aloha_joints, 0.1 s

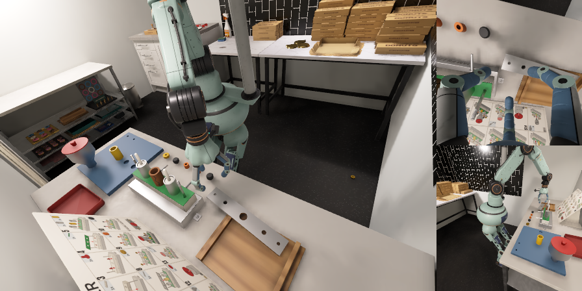R joints -41 29 99 -8 46 -25, 373 331 936, 0 0 -100, 33 95 0, 72, tips 0 -44 146, 38 22 146, -38 22 146. Torso joints 271. Base. Camera 633 653 1397, -54 -53 -65, -58 79 -17
[-0.709, 0.502, 1.733, -0.131, 0.806, -0.443, 0.51, 0.000, -0.044, 0.146, 0.038, 0.022, 0.146, -0.038, 0.022, 0.146, 0.271, 0.000, 0.000, 0.000]

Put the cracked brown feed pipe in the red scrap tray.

[-0.714, 0.443, 1.703, -0.122, 0.894, -0.452, 0.51, 0.000, -0.044, 0.146, 0.038, 0.022, 0.146, -0.039, 0.022, 0.146, 0.271, 0.000, 0.000, 0.000]
